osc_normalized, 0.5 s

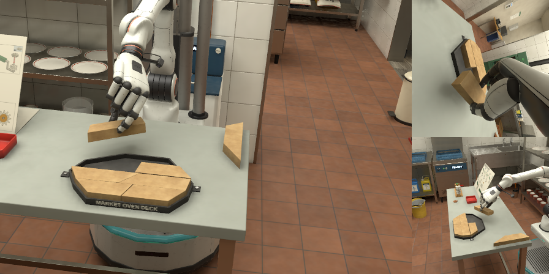R 654 -76 98, 31 -41 -86, 88 46 9, 30, tips 22 32 177, 22 102 178, 9 64 89, -15 61 79, -31 59 72. Base. Camera 1934 143 730, -89 2 -46, -1 100 7

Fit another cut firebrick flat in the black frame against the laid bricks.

[0.240, 0.008, -0.030, 0.019, -0.064, -0.516, 0.78, 0.000, 0.000, 0.000, 0.000, 0.000, 0.000, 0.000, 0.000, 0.000, 0.000, 0.000, 0.000, 0.000, 0.000, 0.000, 0.000, 0.000, 0.000]
